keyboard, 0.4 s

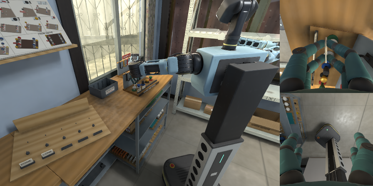R 686 406 1081, 0 100 0, 87 0 -50, 112, tips 19 -66 131, 19 66 131, -19 66 131, -19 -66 131. L -38 550 1100, 0 100 0, -88 0 48, 0, tips 19 6 131, 19 -8 131, -19 -8 131, -19 7 131. Base. Camera 676, 0 52 86, 100 0 0

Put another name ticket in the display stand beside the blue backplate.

R> d1 B 11 -54 -8.8
